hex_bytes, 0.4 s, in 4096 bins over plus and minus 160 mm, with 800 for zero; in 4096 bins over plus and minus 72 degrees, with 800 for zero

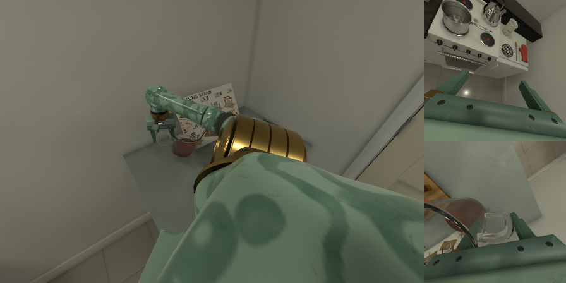R -216 485 576, -9 99 6, -96 -8 -27, 66. L -364 120 -466, -73 67 -11, -46 -37 80, 110. Base. Head -77 41. Camera 693, 0 66 75, 100 0 0

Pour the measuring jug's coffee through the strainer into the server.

76E5195756CE7D99287EB800800800800800800000800800800800800
